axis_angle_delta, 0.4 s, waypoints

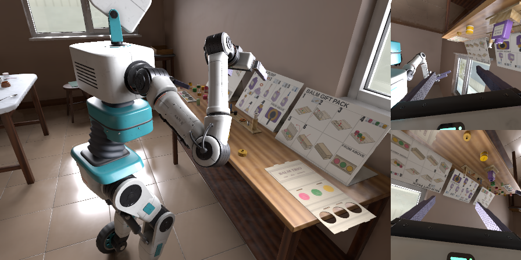R 381 -381 399, 85 15 -50, -19 98 -3, 128. L 440 77 237, 0 -100 -7, 96 2 -26, 128. Base. Camera -390 -881 628, 63 63 -46, 71 -71 1

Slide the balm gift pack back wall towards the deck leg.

right position: -0.3 -0.1 0.1; rotation: 0.18 -0.98 -0.06 0.2
left position: -0.1 -0.2 0.1; rotation: 0.14 -0.99 0.02 0.2
base: -6.1 0.4 -9.1
